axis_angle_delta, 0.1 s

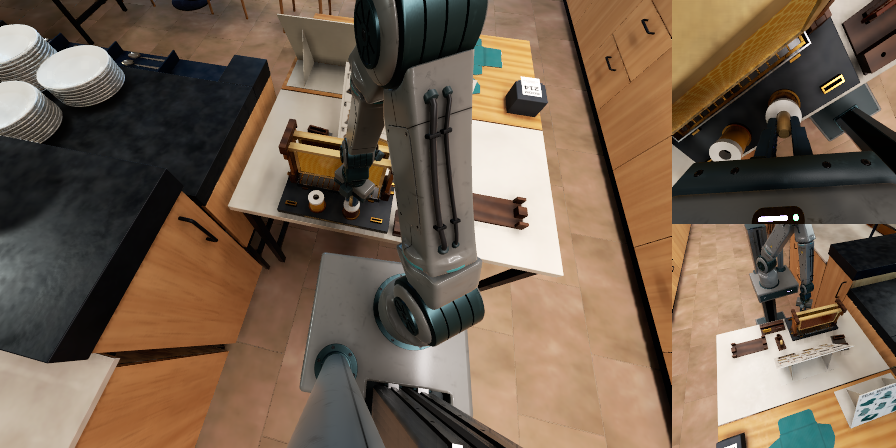R 377 162 910, 0 0 -100, -57 -82 0, 17. Base. Head 8 66. Camera -17 159 1599, 40 6 -91, 14 -99 0

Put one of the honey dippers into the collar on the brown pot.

position: 0.0 0.0 0.0; gripper: 3.4
head: -0.2 -0.1
